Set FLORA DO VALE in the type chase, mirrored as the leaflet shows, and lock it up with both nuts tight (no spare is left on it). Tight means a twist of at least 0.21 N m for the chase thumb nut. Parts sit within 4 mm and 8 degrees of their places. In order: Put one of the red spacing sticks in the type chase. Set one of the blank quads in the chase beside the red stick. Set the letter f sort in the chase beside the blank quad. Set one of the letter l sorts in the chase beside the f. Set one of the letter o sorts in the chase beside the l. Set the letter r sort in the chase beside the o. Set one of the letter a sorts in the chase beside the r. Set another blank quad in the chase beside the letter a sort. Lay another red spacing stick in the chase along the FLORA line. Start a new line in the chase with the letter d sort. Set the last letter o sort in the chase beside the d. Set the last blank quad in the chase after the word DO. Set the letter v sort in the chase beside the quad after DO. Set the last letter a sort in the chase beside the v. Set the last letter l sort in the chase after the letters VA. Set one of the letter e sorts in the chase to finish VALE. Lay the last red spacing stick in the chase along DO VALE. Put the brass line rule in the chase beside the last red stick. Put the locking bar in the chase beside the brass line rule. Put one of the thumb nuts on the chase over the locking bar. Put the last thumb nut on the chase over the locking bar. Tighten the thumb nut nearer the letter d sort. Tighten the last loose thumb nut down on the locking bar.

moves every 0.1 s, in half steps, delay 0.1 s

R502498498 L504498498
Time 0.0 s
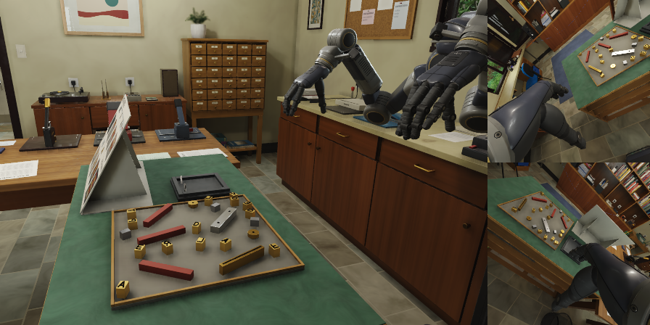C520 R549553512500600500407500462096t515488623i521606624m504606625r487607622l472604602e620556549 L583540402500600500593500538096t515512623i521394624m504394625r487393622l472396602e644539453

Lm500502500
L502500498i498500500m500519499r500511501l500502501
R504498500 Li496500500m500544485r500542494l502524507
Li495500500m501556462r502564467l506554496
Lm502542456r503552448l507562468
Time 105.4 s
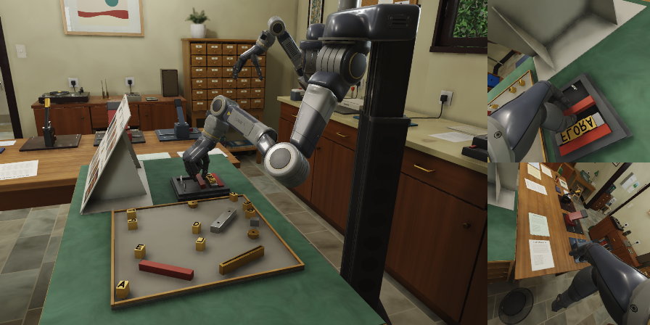C520 R506539636500600500405500530096t515488623i521606624m504606625r487607622l472604602e579543655 L466607509513598511594484531003t515466624i516440625m507455563r490457555l478458551e528576450

L504500493
L503504497494500499500
L502506500486500497500
L502508502
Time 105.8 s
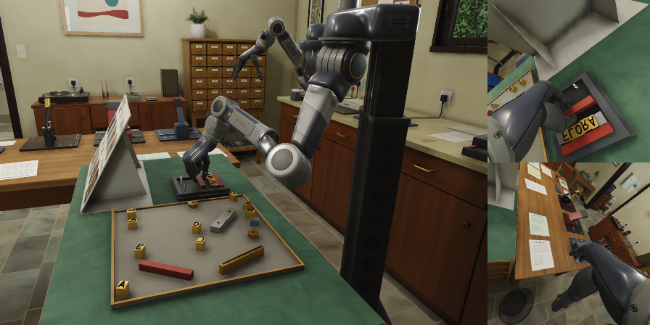C520 R506539636500600500405500530096t515488623i521606624m504606625r487607622l472604602e579543655 L466608508514599510594484531003t515466624i516440625m507455563r490457555l478458551e528576450

L502506500
L502504500
L502502500500500500500
hold
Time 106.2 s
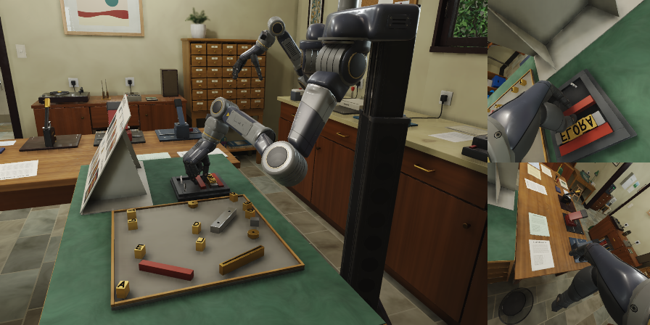C520 R506539636500600500405500530096t515488623i521606624m504606625r487607622l472604602e579543655 L466609509515599505593484532003t515466624i516440625m507455563r490457555l478458551e526575451

L500500498
hold
hold
Lt502489497i502511497
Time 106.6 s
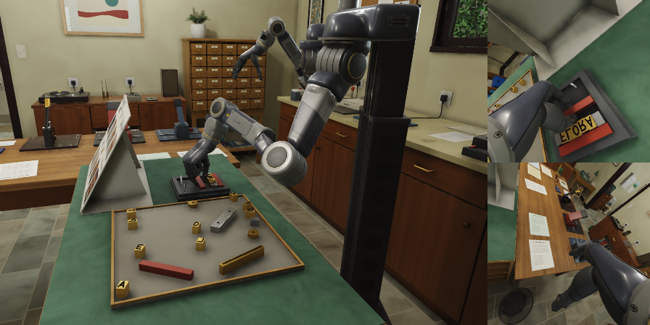C520 R506539636500600500405500530096t515488623i521606624m504606625r487607622l472604602e579543655 L466609509515599505593484532003t515466624i516440625m507455563r490457555l478458551e526575452

Lt501496499i501504499
Lt500501500i500499500
Lt500502500i500498500
Lt500503500i499497500
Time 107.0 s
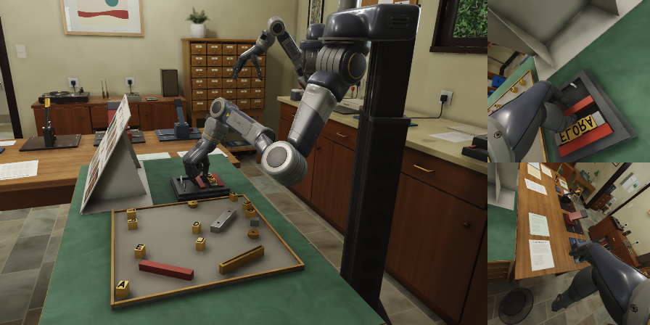C520 R506539636500600500405500530096t515488623i521606624m504606625r487607622l472604602e579543655 L466609509515599505593484532004t515467624i516440626m507455563r490457555l478458551e526575452

Lt500504500i499496500
Lt500504500m500501505r500502504l500502503
Lm500501504r500501503l500501503
Lt500503500m499501508r500502507l501502506
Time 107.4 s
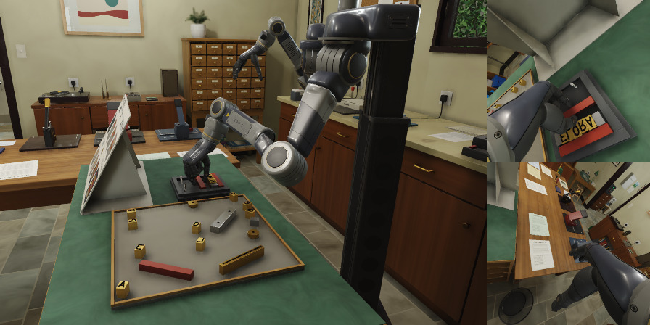C520 R506539636500600500405500530096t515488623i521606624m504606625r487607622l472604602e579543655 L466609509515599505593484532010t515470624i515435626m507456563r490457556l478458551e526575452

Lr500501504l501501503
L502500498500500498500t500503500l501502504
L500498498505500487500m500499503r500500502l501501503
L498496498510500474500m500500502r500500502
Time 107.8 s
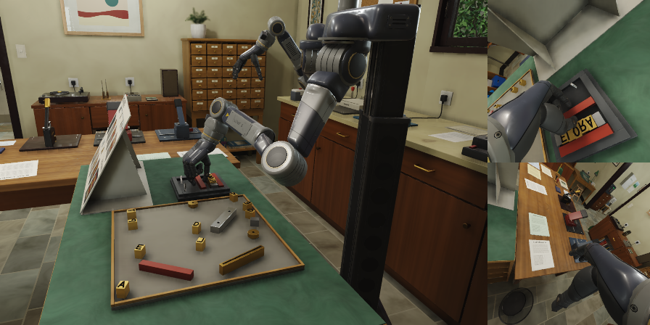C520 R506539636500600500405500530096t515488623i521606624m504606625r487607622l472604602e579543655 L466609509515599505593484532010t515471624i515434626m506457571r490459562l478460556e526575452

L493494496514502458500m500500502r500500502l500500502e458472505
L491492496517502451500i500501499m500500502r500500502e449466509
L493492496515502462500t500500501
L498494498509500479500t500499500
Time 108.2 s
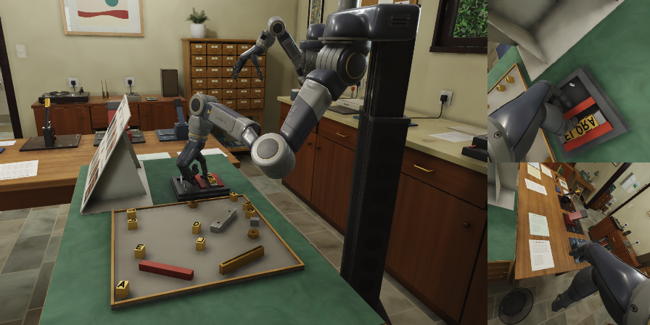C520 R506539636500600500405500530096t515488623i521606624m504606625r487607622l472604602e579543655 L465608509543589514584455529013t515473624i515434626m506457573r490459565l479461559e518570453

L510496500504500493500r500500501
L518498504
L521500505500500500500
L523500505
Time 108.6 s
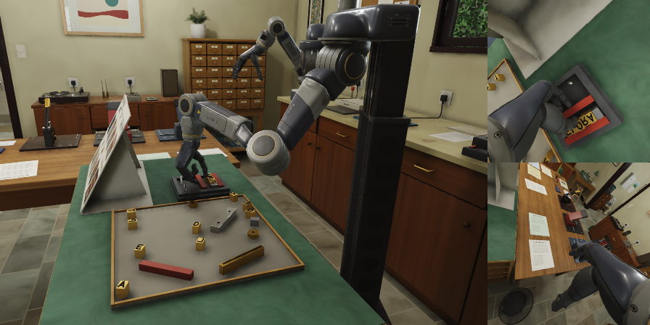C520 R506539636500600500405500530096t515488623i521606624m504606625r487607622l472604602e579543655 L467607509551584517580446526012t515472624i515434625m506457574r490459566l479461559e517569454

L518500504
L512500503
hold
Li500501500
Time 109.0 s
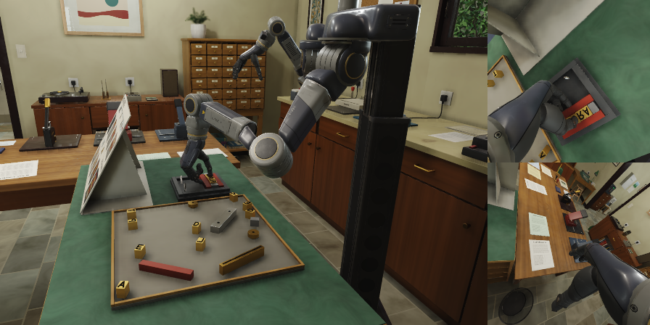C520 R506539636500600500405500530096t515488623i521606624m504606625r487607622l472604602e579543655 L470607510551584517580446526012t515472624i515434625m506457574r490459566l479461559e518571454

hold
hold
L497500497t500503500i500498500
L491498494i500497500
L491496494t500503500
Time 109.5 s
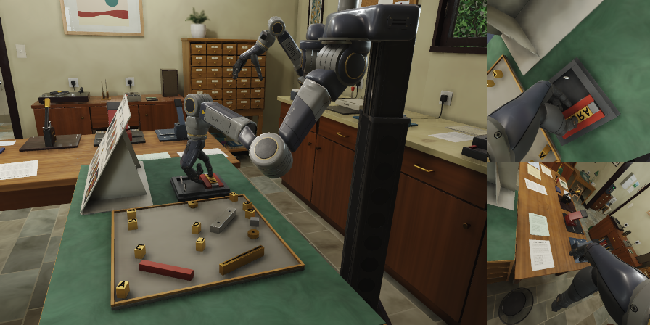C520 R506539636500600500405500530096t515488623i521606624m504606625r487607622l472604602e579543655 L470607510552584517580445526014t515474624i515433625m506456574r490459566l479461559e518571454

L495492497i500499500
L498472498
L502452492500506502500
L504454474499522506500e493480476
